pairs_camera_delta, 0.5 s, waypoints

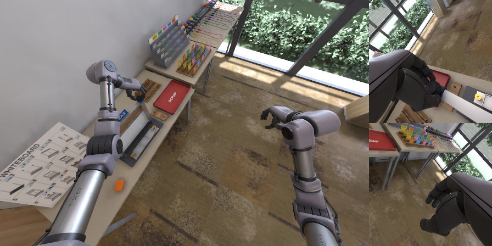R 399 -3 605, 0 45 89, 0 -89 45, 33, tips 15 23 124, 23 70 125, 5 71 125, -11 40 66, -27 37 59. L -264 -147 711, 0 45 89, -90 38 -20, 29, tips 15 -25 124, 22 -69 125, 5 -69 125, -12 -42 56, -28 -40 51. Base. Head 0 63. Camera 885, 0 -45 -89

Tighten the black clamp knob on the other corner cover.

R: position x=+0 y=+0 z=+0 grip=+1 thumb thumb_x=+0 thumb_y=-1 thumb_z=+0 index index_x=+0 index_y=+0 index_z=+0 middle middle_x=+0 middle_y=+0 middle_z=+0 ring ring_x=+0 ring_y=+0 ring_z=+0 little little_x=+0 little_y=+1 little_z=+0 | L: position x=+1 y=-1 z=+0 rotation rx=+0.0 ry=-24.6 rz=-48.4 grip=+10 thumb thumb_x=+0 thumb_y=+7 thumb_z=-1 index index_x=+0 index_y=-5 index_z=+0 middle middle_x=+0 middle_y=-6 middle_z=+0 ring ring_x=+0 ring_y=+1 ring_z=+3 little little_x=+0 little_y=+1 little_z=+2 | base forward=+0 left=+0 turn_left=+0.0
